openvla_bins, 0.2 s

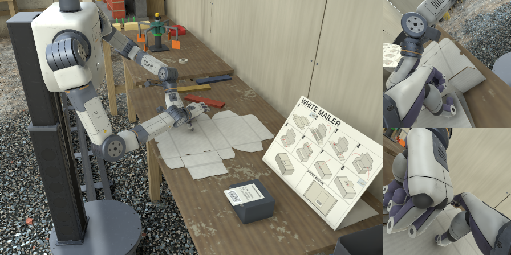R 25 -38 1685, 29 50 82, 47 -82 34, 95, tips 14 -5 123, 21 106 124, 4 106 125, -13 107 122, -28 104 102. L -93 -24 1686, 0 85 52, -29 -50 82, 7, tips 16 -17 107, 20 -35 72, 6 -44 75, -10 -40 66, -22 -39 59. Base. Camera 883, 1 -86 -52

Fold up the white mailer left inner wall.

128 125 125 128 128 128 255 128 128 128 128 128 128 128 128 128 128 128 128 128 128 128 127 108 122 128 128 128 20 128 128 128 128 128 128 128 128 128 128 128 128 128 128 128 128 128 128
